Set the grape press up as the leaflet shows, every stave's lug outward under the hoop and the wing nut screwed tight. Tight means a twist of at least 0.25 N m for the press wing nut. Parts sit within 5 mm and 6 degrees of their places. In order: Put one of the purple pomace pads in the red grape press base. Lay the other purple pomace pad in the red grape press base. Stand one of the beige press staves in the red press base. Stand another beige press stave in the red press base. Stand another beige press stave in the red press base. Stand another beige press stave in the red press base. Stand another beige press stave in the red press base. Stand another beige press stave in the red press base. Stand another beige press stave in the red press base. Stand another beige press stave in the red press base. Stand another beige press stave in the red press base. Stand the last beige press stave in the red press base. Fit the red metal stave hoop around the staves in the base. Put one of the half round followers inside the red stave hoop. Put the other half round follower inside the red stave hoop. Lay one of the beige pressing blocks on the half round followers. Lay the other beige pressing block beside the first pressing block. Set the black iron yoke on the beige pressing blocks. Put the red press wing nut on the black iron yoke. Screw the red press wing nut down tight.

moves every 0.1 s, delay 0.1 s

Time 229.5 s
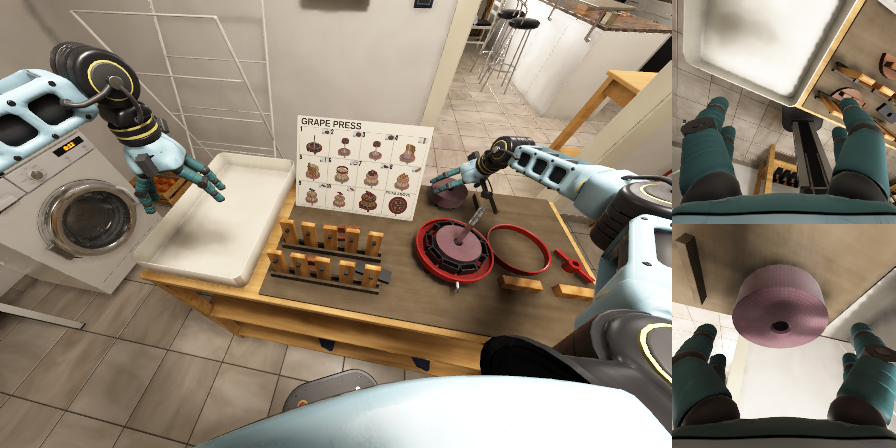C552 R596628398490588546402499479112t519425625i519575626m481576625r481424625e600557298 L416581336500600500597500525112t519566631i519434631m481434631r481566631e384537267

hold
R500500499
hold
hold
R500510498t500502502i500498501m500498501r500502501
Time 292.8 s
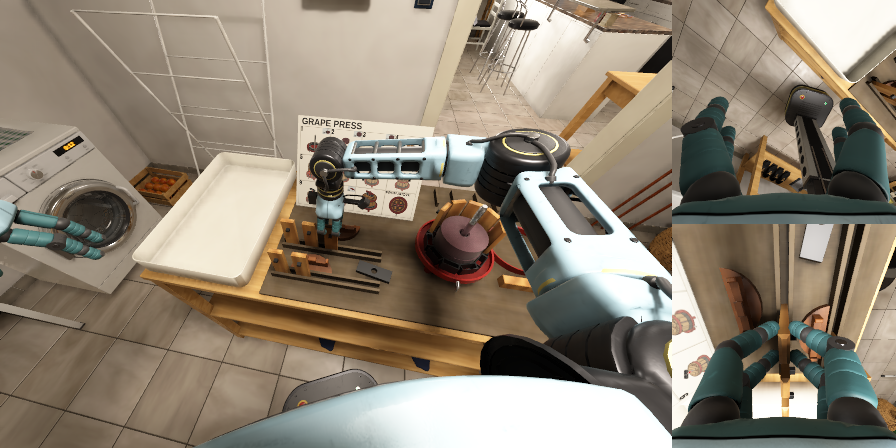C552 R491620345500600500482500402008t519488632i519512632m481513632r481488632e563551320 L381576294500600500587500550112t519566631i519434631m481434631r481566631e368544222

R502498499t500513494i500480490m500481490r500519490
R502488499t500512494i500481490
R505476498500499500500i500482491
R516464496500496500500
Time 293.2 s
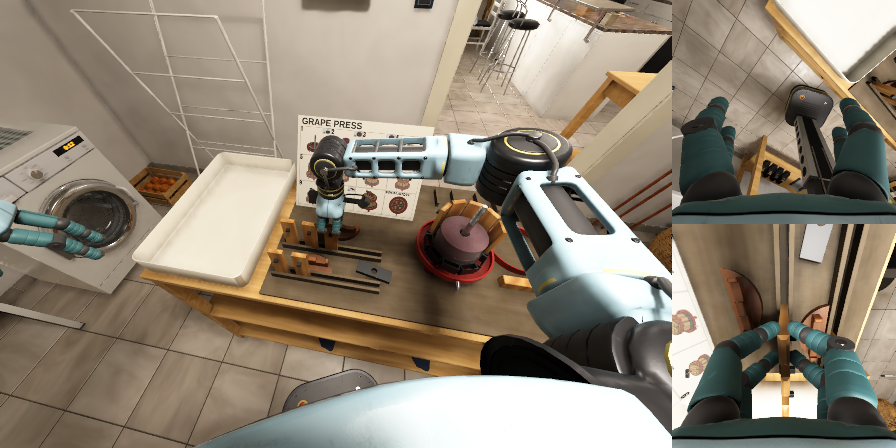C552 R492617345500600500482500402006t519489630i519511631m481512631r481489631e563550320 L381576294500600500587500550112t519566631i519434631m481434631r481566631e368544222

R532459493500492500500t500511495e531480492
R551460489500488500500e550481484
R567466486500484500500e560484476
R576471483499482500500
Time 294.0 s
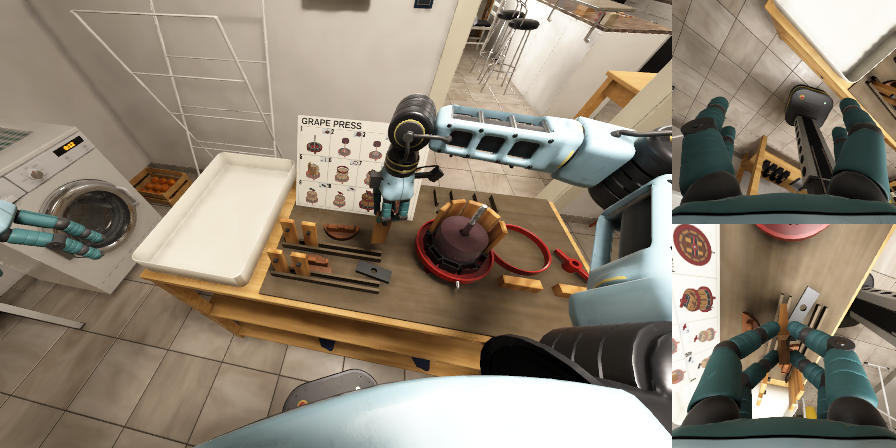C552 R531596338499600501516501401006t519489630i519511631m481512631r481489631e599543301 L381575294500600500587500550112t519566631i519434631m481434631r481566631e368544222

R579475482499480499500
R580475482499480499500
R580477482499480499500
R581481482499480499500
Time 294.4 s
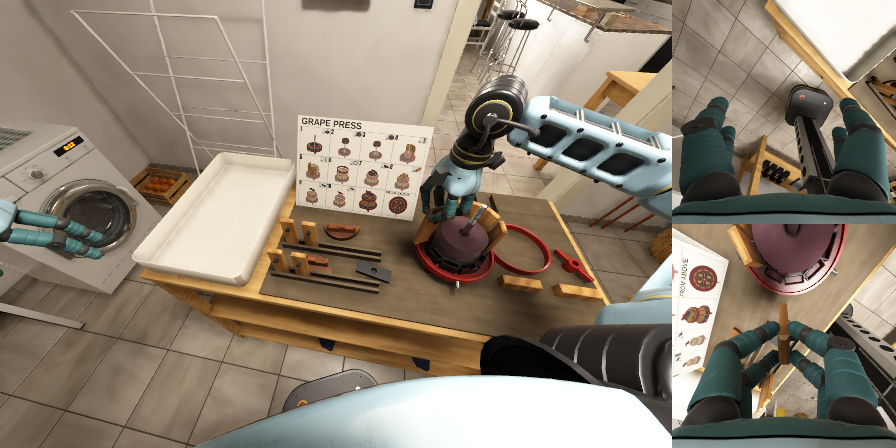C552 R560587332499600501540501409006t519489630i519511631m481512631r481489631e613546281 L381575294500600500587500550112t519566631i519434631m481434631r481566631e368544223

R582488482499480498500
R582495482499479498500
R580502482499480498500e509517448
R569513484499483499500
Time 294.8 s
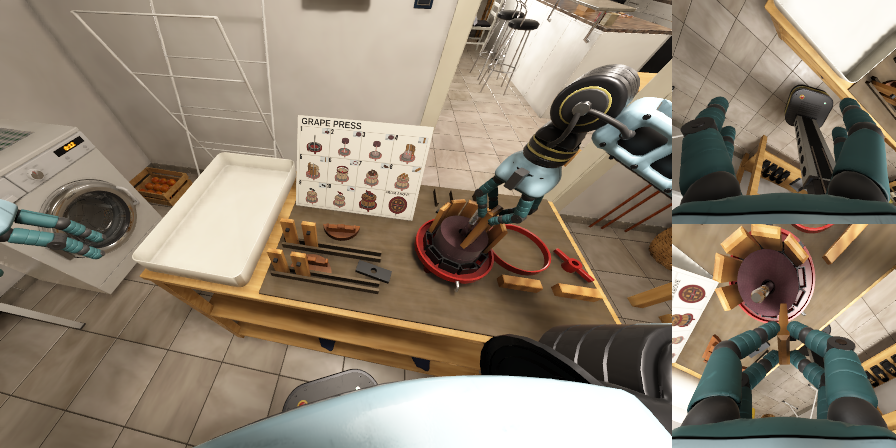C552 R583585327499600501558501419006t519489630i519511631m481512631r481489631e618551262 L381575294500600500587500550112t519566631i519434631m481434631r481566631e367544223

R554522487500487499500
R535525491500491499500
R520521495
R509513497500497499500
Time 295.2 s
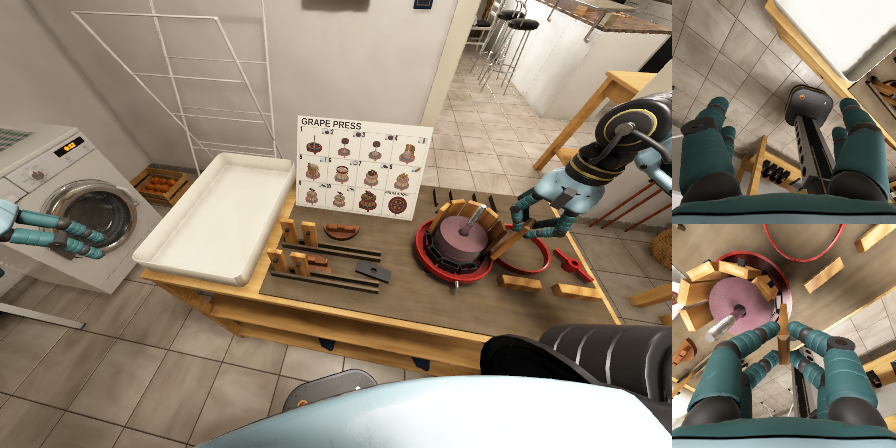C552 R597593324499600500568501427006t519489630i519511631m481512631r481489631e619554253 L381576295500600500587500550112t519566631i519434631m481434631r481566631e367544223

hold
R501502498
hold
hold
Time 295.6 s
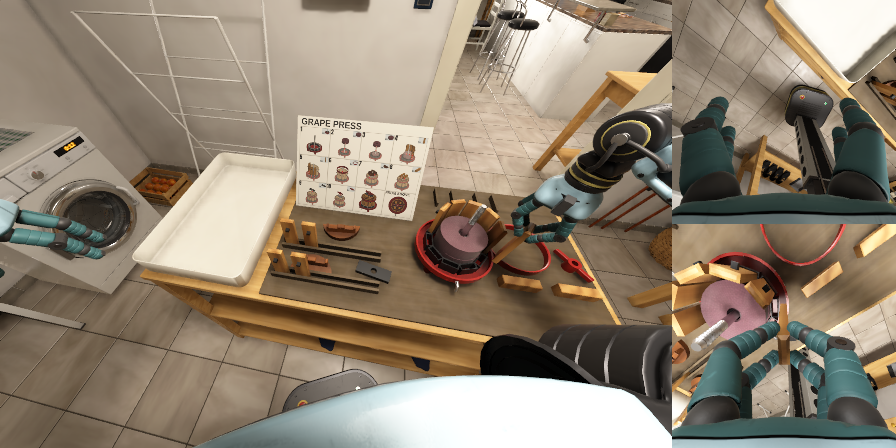C552 R598594324500600500568500427006t519489630i519511631m481512631r481489631e619554252 L381576294500600500587500550112t519566631i519434631m481434631r481566631e367544223

hold
hold
hold
R499499499
hold
hold
R499500499
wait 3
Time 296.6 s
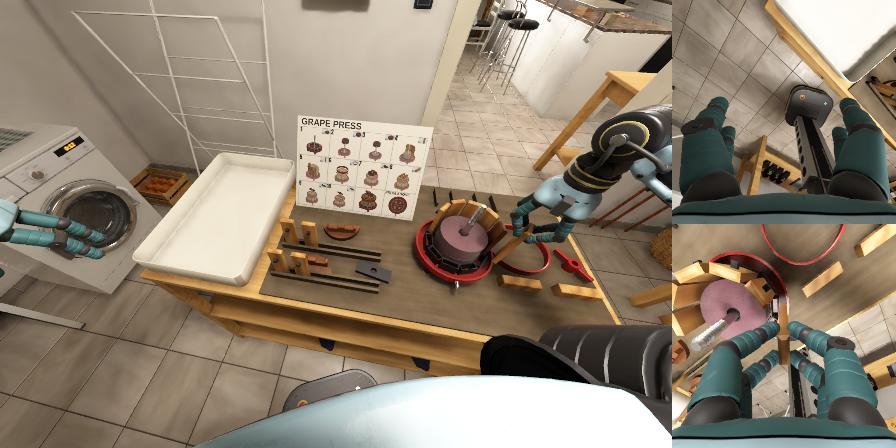C552 R597594324500600500568500427006t519489630i519511631m481512631r481489631e619554252 L381576294500600500587500550112t519566631i519434631m481434631r481566631e367544223

R495504505499501500500
R490510510499502500500
R489518512
R491522510500502500500
R495522505
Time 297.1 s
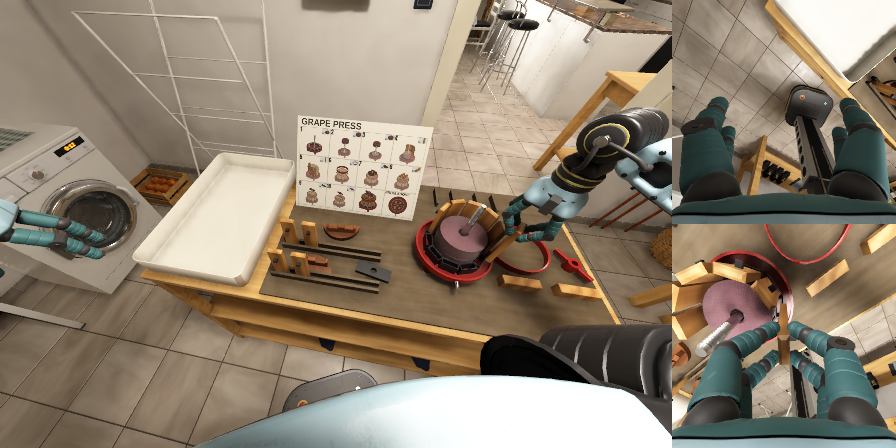C552 R595598327500600499567499426006t519489630i519511631m481512631r481489631e619553256 L381576294500600500587500550112t519566631i519434631m481434631r481566631e367544223

R498521501t500510496i500482490r500519490
R500520499
R500521499
R500519499e500502499
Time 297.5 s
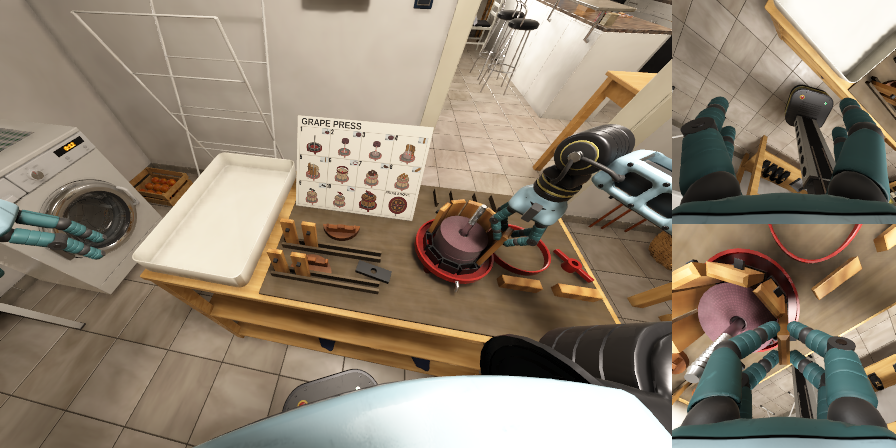C552 R594606328500600499567499425006t519489630i519511631m481512631r481489631e619553256 L381576294500600500587500550112t519566631i519434631m481434631r481566631e367544223

R500516499e500503499
R500510499e500503499
hold
hold
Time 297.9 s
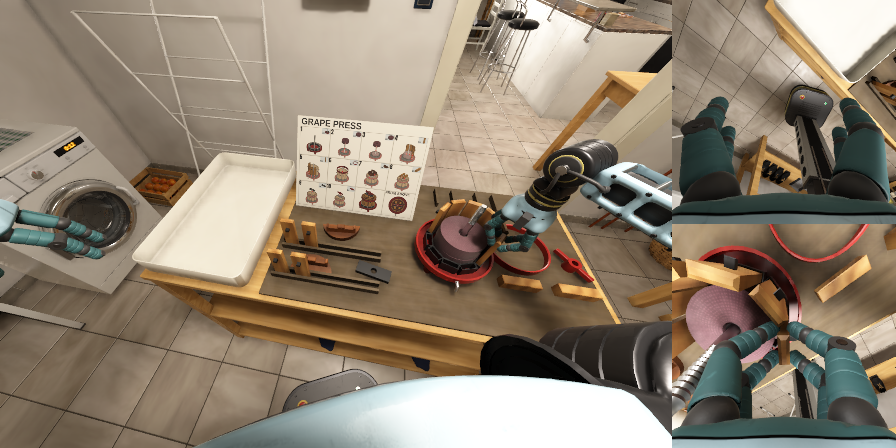C552 R594611328500600499567500425006t519489630i519511630m481512631r481489631e619553256 L381576294500600500587500550112t519566631i519434631m481434631r481566631e367544223

hold
hold
Rt500508497i500486494m500486493r500514493
R500499499t500503499i500495498m500495498r500505498
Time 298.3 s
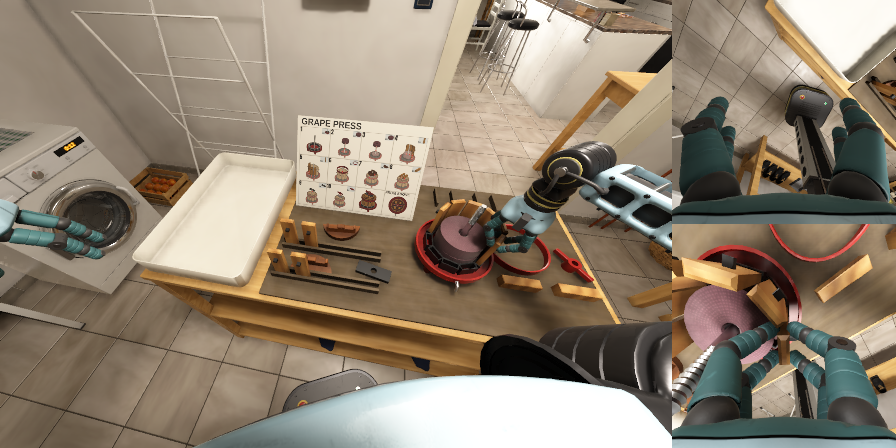C552 R594611328500600500567500425006t519489630i519511630m481512631r481489631e619554256 L381576294500600500587500550112t519566631i519434631m481434631r481566631e367544223

R500498499t500499500i500501500m500501500r500499500
R500496499t500497500i500503500m500503500r500497500
R499487499500499500500t500495500i500505500m500505500r500495500
R496475499500498500500t500492500i500508500m500508500r500491500
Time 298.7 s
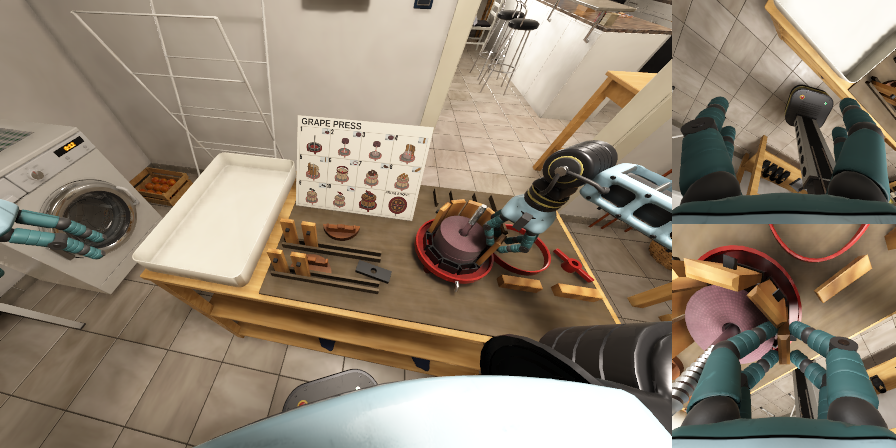C552 R594609328500600500567500425012t519485631i519514631m481515631r481486631e619553256 L381576294500600500587500550112t519566631i519434631m481434631r481566631e367544223

R488459498500494500500t500494500m500506500r500493500
R477448498500488500500
R459450498500479500500i500502500
R443460497499470500500
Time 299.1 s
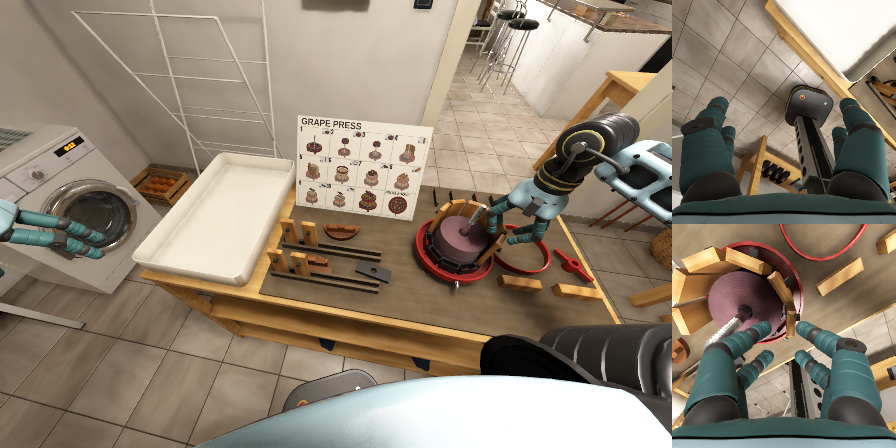C552 R585593328500600500578500437025t519480631i519521631m481521631r481479631e619552259 L381576294500600500587500550112t519566631i519434631m481434631r481566631e367544223

R429479496499463500500
R421495496499458500500
R417506496500456501500
R415511495500456501500
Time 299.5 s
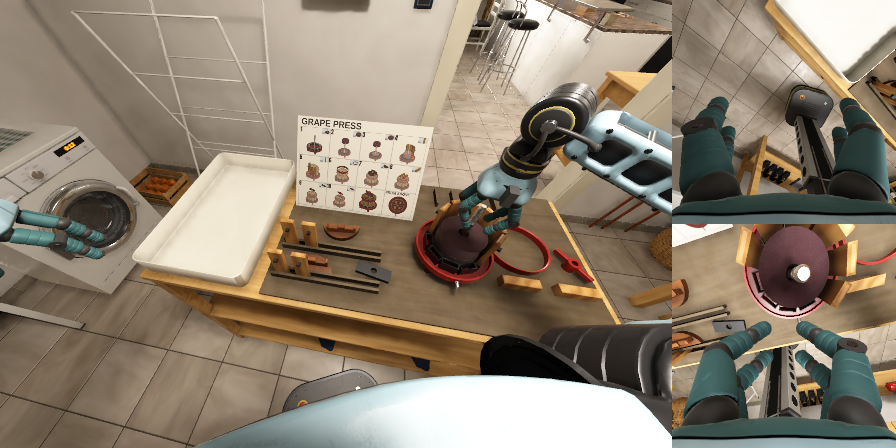C552 R563591328501600499596499472025t519480631i519521631m481521631r481479631e616548274 L381576294500600500587500550112t519566631i519434631m481434631r481566631e368544223

R415512495500456501500e470485561
R415513494500455501500e462483563
R415512495500455501500
R415513495500455502500
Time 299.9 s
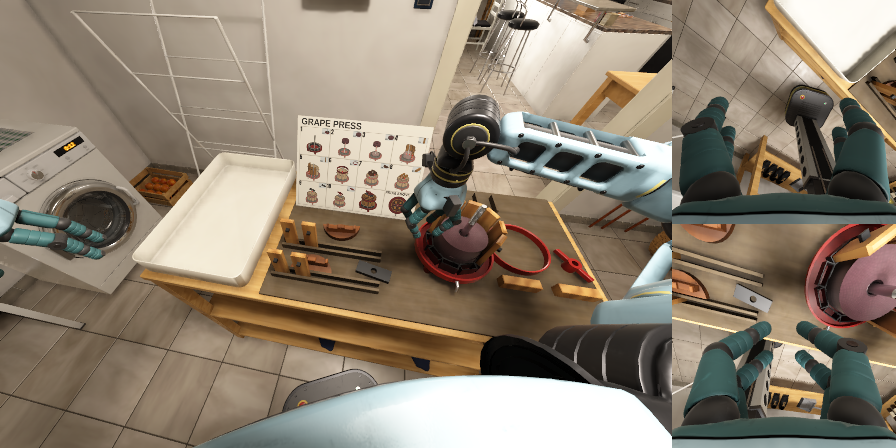C552 R532595326502600500596498528025t519479631i519521631m481521631r481479631e604543295 L381576294500600500587500550112t519566631i519434631m481434631r481566631e368544223

R415512495500456502500
R415513495500456502500
R414513494500456502500e425497544
R414513494500455502500
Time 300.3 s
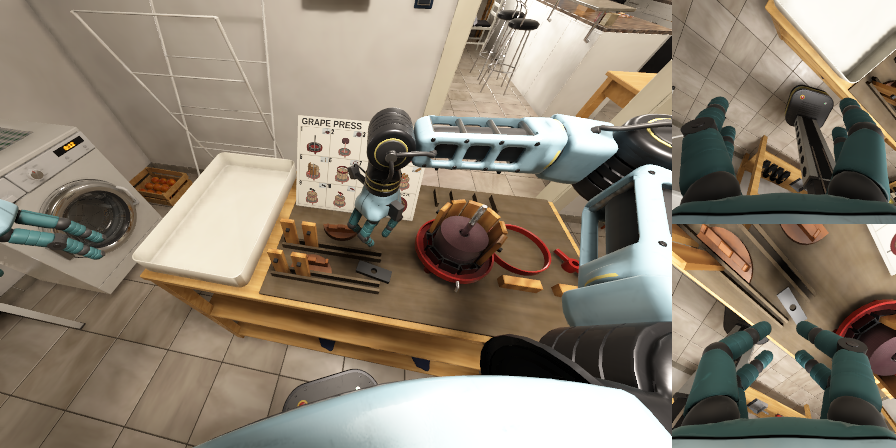C552 R508599325502600500575499566025t519479631i519521631m481521631r481479631e582541313 L381576294500600500587500550112t519566631i519434631m481434631r481566631e368544222

R415513495500455502500
R418514495500457502500
R429519495501463502500
R444523496501470502500
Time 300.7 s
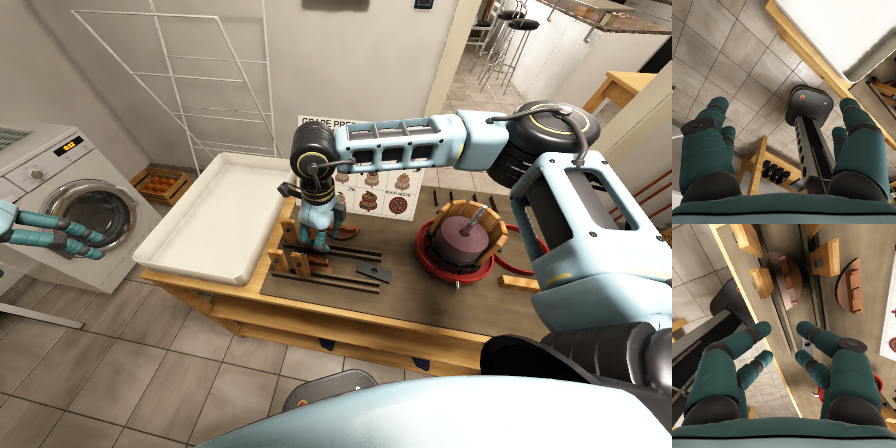C552 R481604324502600499536500593025t519479631i519521631m481521631r481479631e557543320 L381576294500600500587500550112t519566631i519434631m481434631r481566631e368544222

R464524497501480502500
R481520498501489502500
R493514499
R498508499
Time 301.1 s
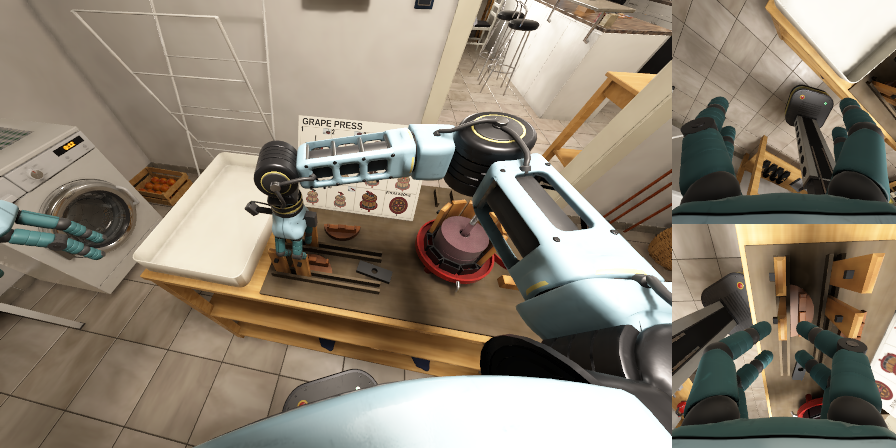C552 R472611324501600500519500598025t519479631i519521631m481521631r481479631e548547321 L382576294500600500587500550112t519566631i519434631m481434631r481566631e368544222

R500503499500499501500
hold
hold
hold
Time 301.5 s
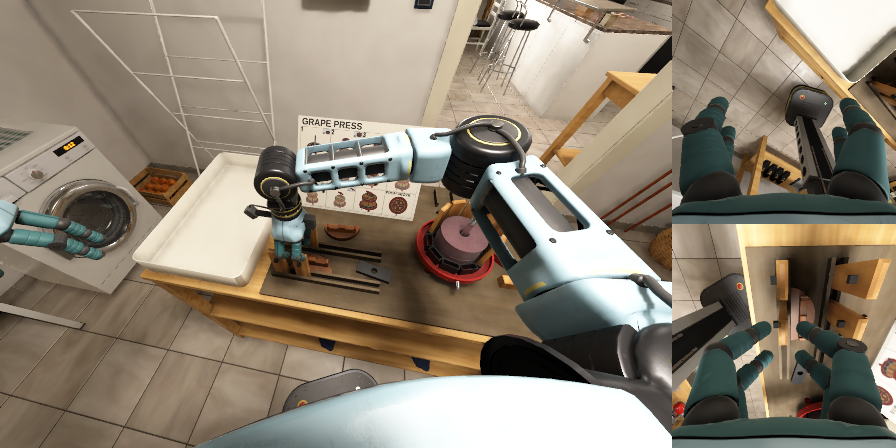C552 R471611324500600500518500598025t519479631i519521631m481521631r481479631e548547321 L381576294500600500587500550112t519566631i519434631m481434631r481566631e368544222

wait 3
R502500500
R503500500
hold
hold
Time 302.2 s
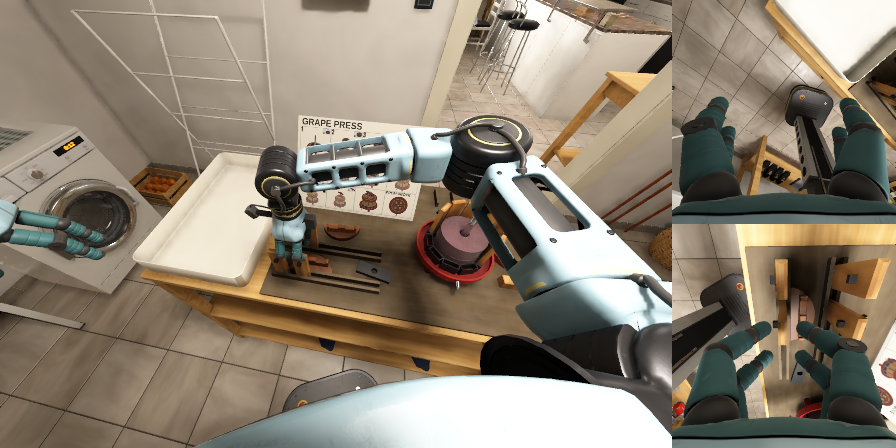C552 R472612324500600500518500598025t519479631i519521631m481521631r481479631e548547321 L381576294500600500587500550112t519566631i519434631m481434631r481566631e368544222

hold
hold
R501510498t500501500i500497499m500498499r500503499
R501521497t500505498i500491497m500491497r500510497
R501526497t500501500i500497499m500497499r500504499
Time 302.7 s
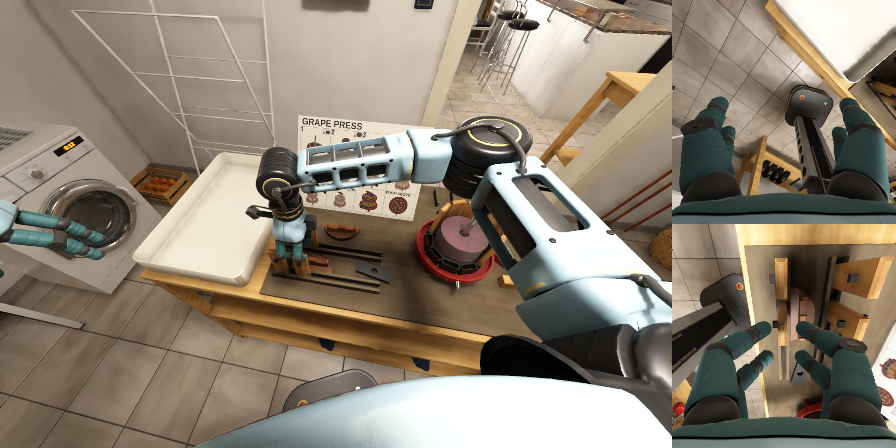C552 R472614324500600500518500598021t519481630i519518630m481519630r481482630e548548321 L381576294500600500587500550112t519566631i519434631m481434631r481566631e368544222

R501523498t500505499i500492498m500492498r500508498
R502515499t500502502i500499502m500499502r500501502
Rt500503501r500501502
Rt500503501i500499502m500499502r500501502
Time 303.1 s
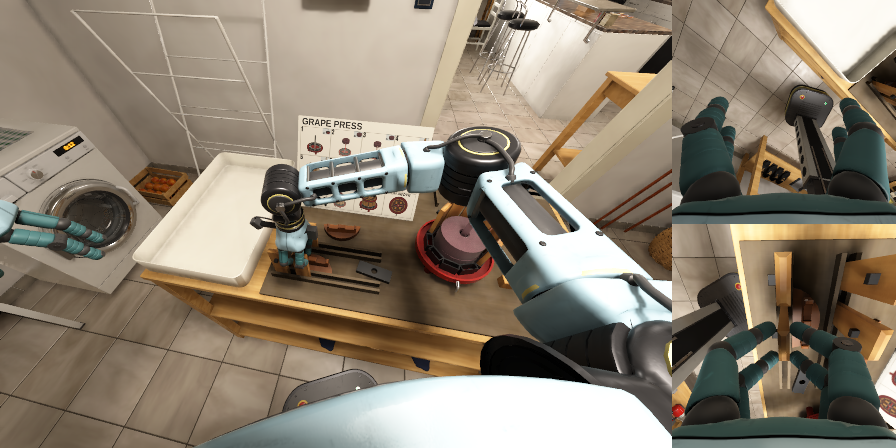C552 R472621323500600500518500598013t519484631i519514630m481514630r481486631e547551321 L381576294500600500587500550112t519566631i519434631m481434631r481566631e368544222

Rt500505500i500497501m500497501r500504501
Rt500505500i500495500m500496500r500505500
Rt500501500i500495500m500499500r500506500
Rt500504498i500492497m500493497r500507497
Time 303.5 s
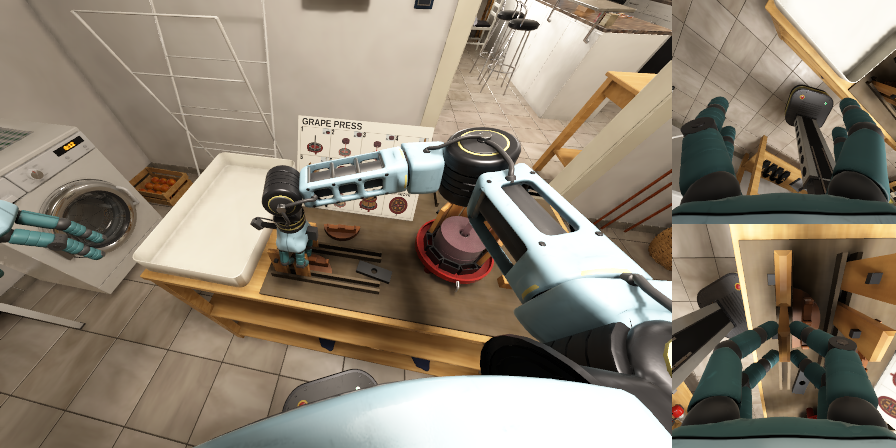C552 R472621323500600500518500598009t519487632i519513632m481514632r481488632e547551321 L381576294500600500587500550112t519566631i519434631m481434631r481566631e368544222

Rt500509496i500486493m500485494r500514493
Rt500513494i500480490m500479490r500519490
R501497499i500481490r500519490
R502488499m500481491
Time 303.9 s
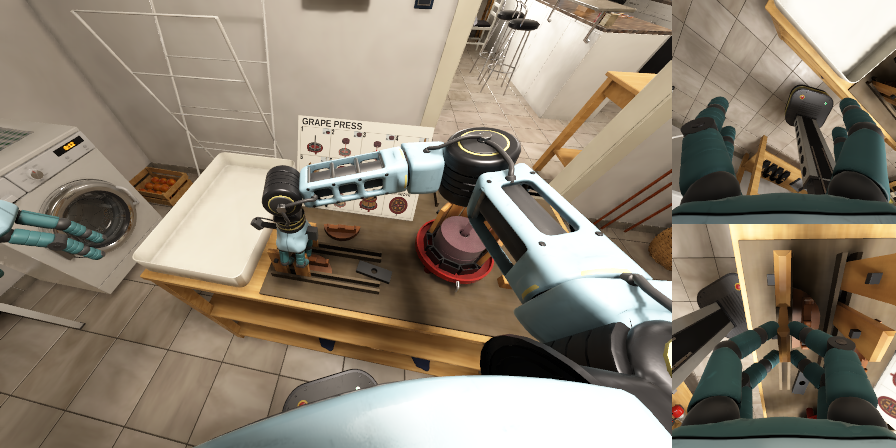C552 R472621323500600500518500598006t519488631i519511631m481512631r481490631e547551321 L381576294500600500587500550112t519566631i519434631m481434631r481566631e368544222

R505476500
R518465502500499500500i500482491
R535459505500498500500
R555463508500496500500e553480495
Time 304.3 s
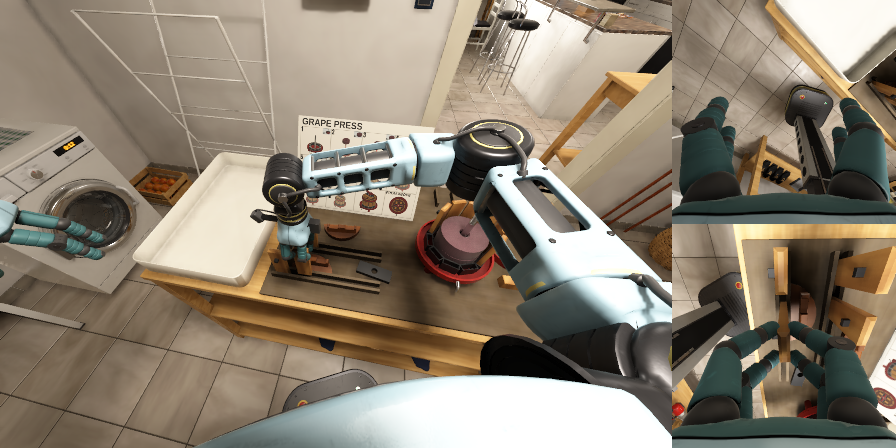C552 R476611324500600500517500599006t519488631i519511631m481512631r481490631e553547321 L381576294500600500587500550112t519566631i519434631m481434631r481566631e368544222

R571470510500495500500e566484489
R580477509500494499500e573489482
R584481507499494499500e575494474
R585482504499493499500
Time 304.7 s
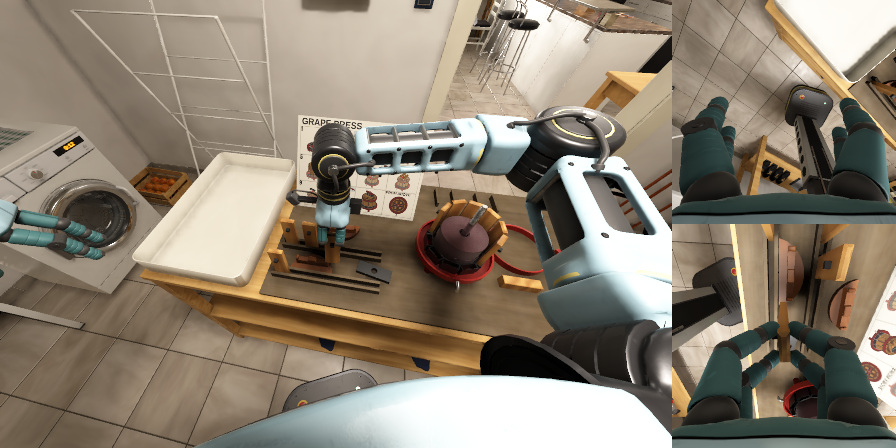C552 R500602327499600501511499599006t519488630i519511631m481512631r481490631e576542316 L381576294500600500587500550112t519566631i519434631m481434631r481566631e368544222

R585483501499493499500
R585482498500493499500
R585483495500493499500
R586483493499494499500
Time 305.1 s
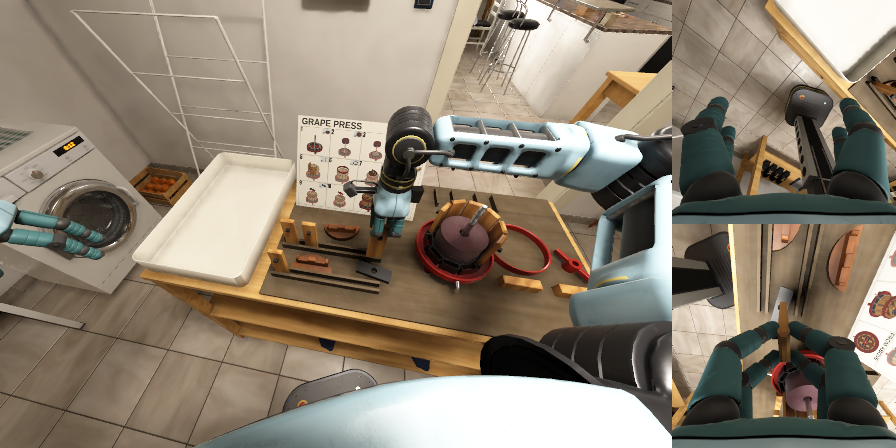C552 R531596328498600501502499600006t519488630i519511631m481512631r481490631e600543300 L381576294500600500587500550112t519566631i519434631m481434631r481566631e368544222

R586483490499494498500
R585483487499494498500
R584483485499493498500
R583485482499493498500
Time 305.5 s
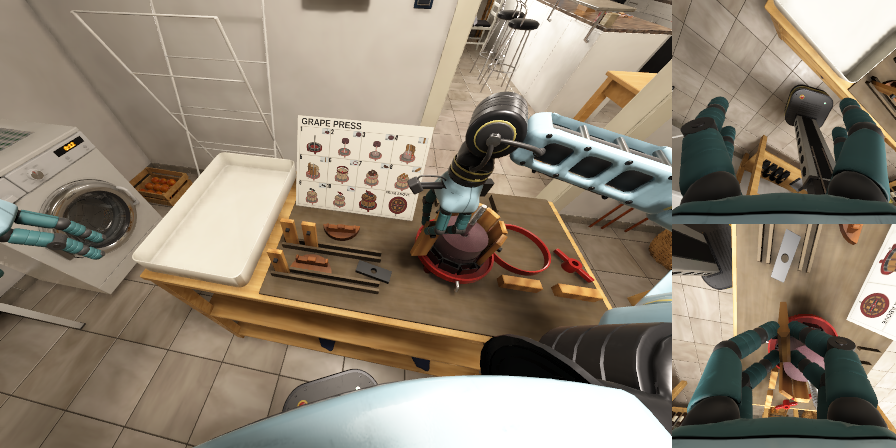C552 R555591325499600501496499600006t519488630i519511631m481512631r481490631e615547277 L381576294500600500587500550112t519566631i519434631m481434631r481566631e368544223

R581489481499494498500e517518432
R571499480499495499500e510518440
R558509482499495499500e504517452
R539515487
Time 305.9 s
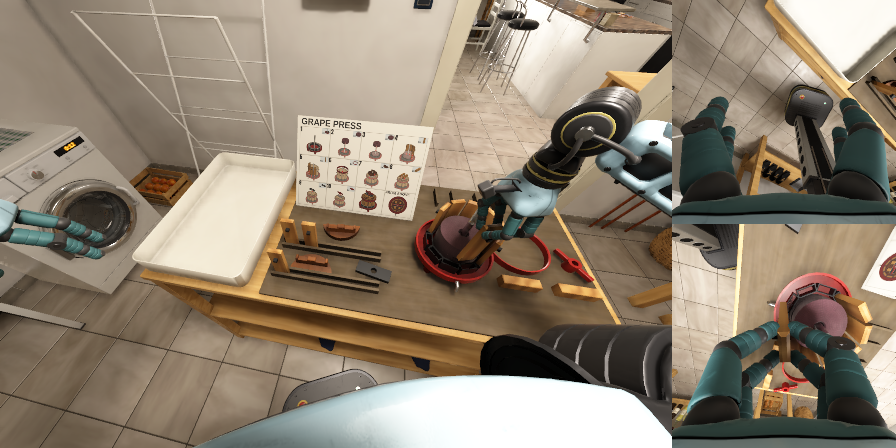C552 R578589319499600500489500599006t519488630i519511631m481512631r481490631e619553257 L381575294500600500587500550112t519566631i519434631m481434631r481566631e367544223

R523516492
R510512496
R504507498
hold
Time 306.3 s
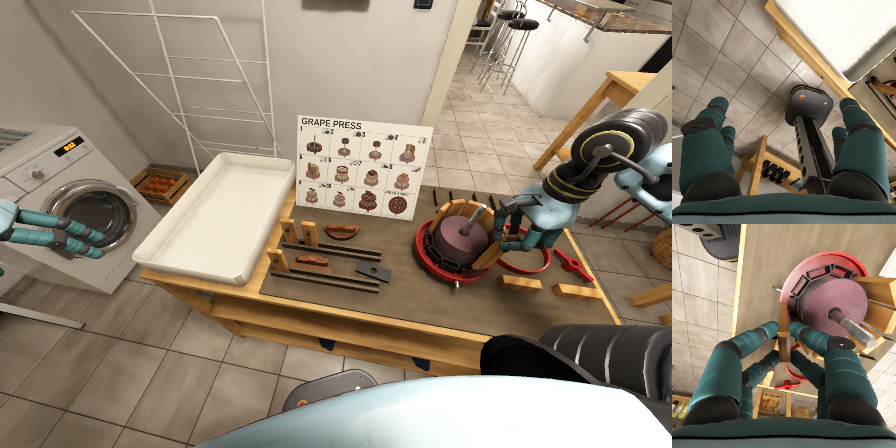C552 R584594318499600500488500599006t519488630i519511631m481512631r481490631e619555251 L381576295500600500587500550112t519566631i519434631m481434631r481566631e367544223

hold
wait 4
R499500499
hold
hold
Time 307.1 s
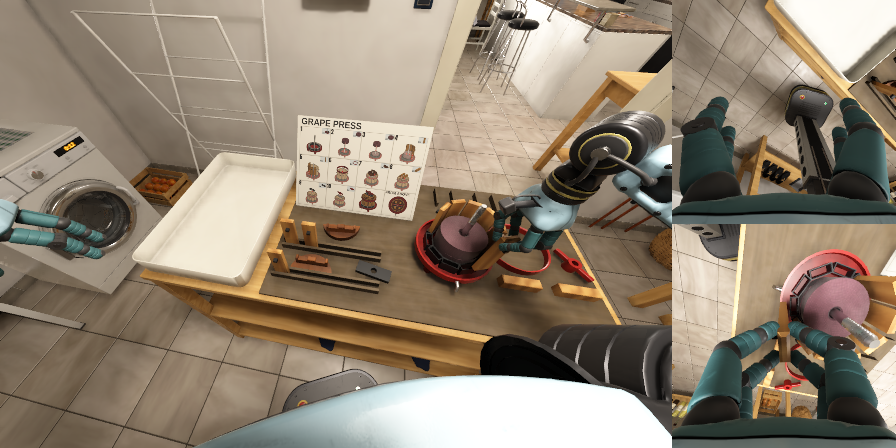C552 R584594317500600500488500599006t519488630i519511631m481512631r481490631e619555251 L381576294500600500587500550112t519566631i519434631m481434631r481566631e367544223

hold
R499504507501501500500
R499510514501503499500
R499518516
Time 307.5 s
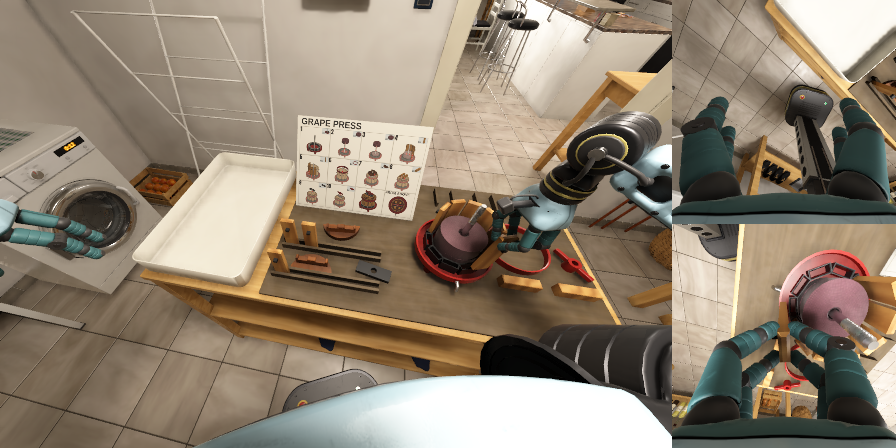C552 R584595320500600500489500599006t519488630i519511631m481512631r481490631e619554253 L381575295500600500587500550112t519566631i519434631m481434631r481566631e367544223

R499523513501502500500
R500523507502501500500
R500521502
R500520499
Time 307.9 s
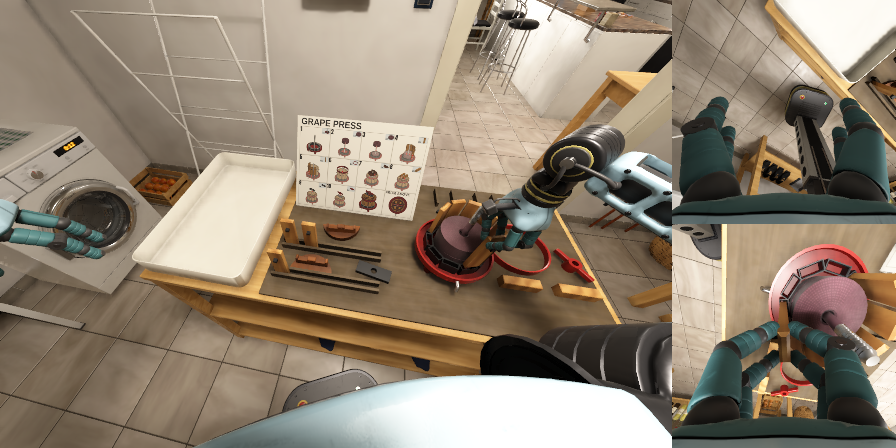C552 R584603323501600501491499600006t519488630i519511631m481512631r481490631e619553255 L381576294500600500587500550112t519566631i519434631m481434631r481566631e367544223

R500520499
R500519499
R500516499
R500510499
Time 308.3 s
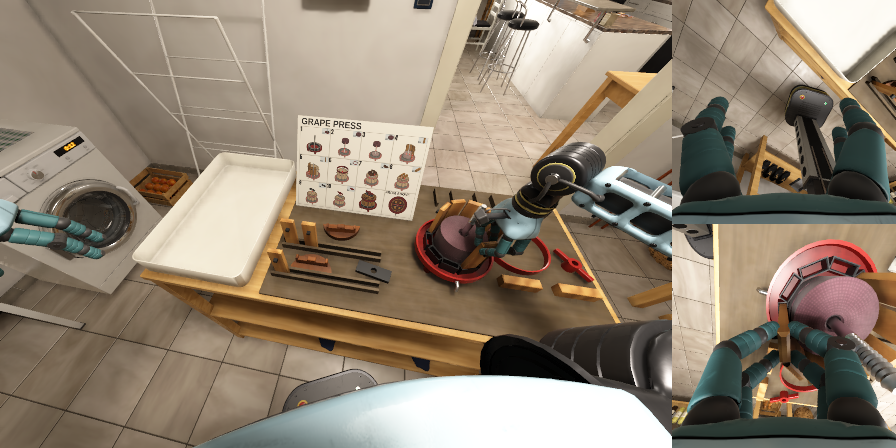C552 R584609323501600501491499600006t519488630i519511631m481512631r481490631e619553255 L381576294500600500587500550112t519566631i519434631m481434631r481566631e367544223

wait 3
Rt500508496i500486493m500485493r500514493
R500499499t500503499i500495498m500495498r500505498
Rt500499500i500501500m500501500r500499500
R500496499t500497500i500503500m500503500r500497500
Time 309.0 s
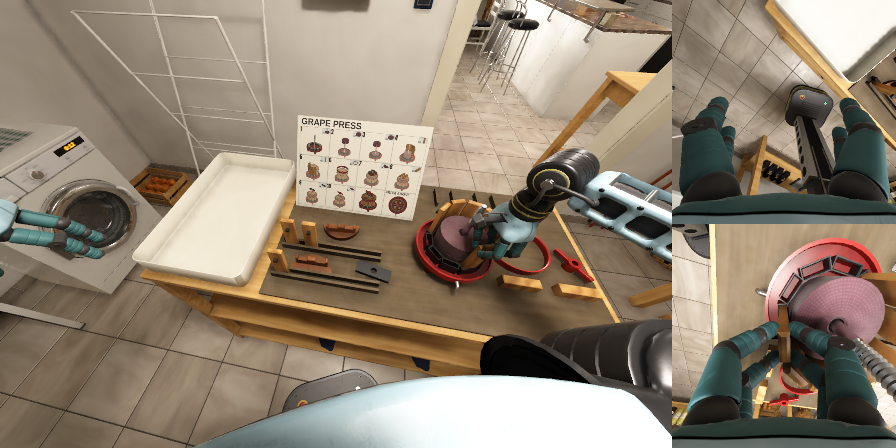C552 R584611323501600501491499600008t519488631i519512631m481513631r481489631e619553254 L381576294500600500587500550112t519566631i519434631m481434631r481566631e367544223

R499486499t500495500i500505500m500505500r500495500
R494473500500501500500t500491500i500509500m500508500r500490500e499502507
R478462504500502500500t500494501i500507500m500506500r500492500
R460458509499503500500r500495500
